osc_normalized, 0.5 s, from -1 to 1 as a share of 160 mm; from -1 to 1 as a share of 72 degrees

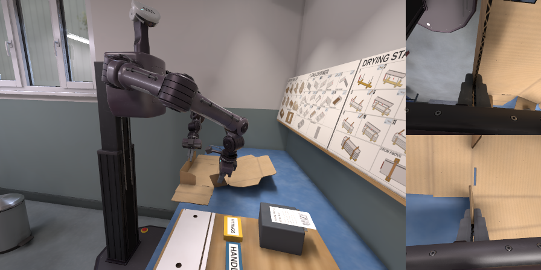R 448 -80 52, -24 28 -93, -11 94 31, 2. L 256 125 57, 0 -57 -82, 100 0 0, 3. Base. Camera 497 -876 437, -16 96 -22, 98 17 3

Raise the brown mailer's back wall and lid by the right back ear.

[0.018, 0.001, 0.035, 0.010, -0.378, -0.002, 1.00, 0.177, -0.002, -0.003, 0.000, 0.000, 0.000, 1.00, 0.000, 0.000, 0.000]
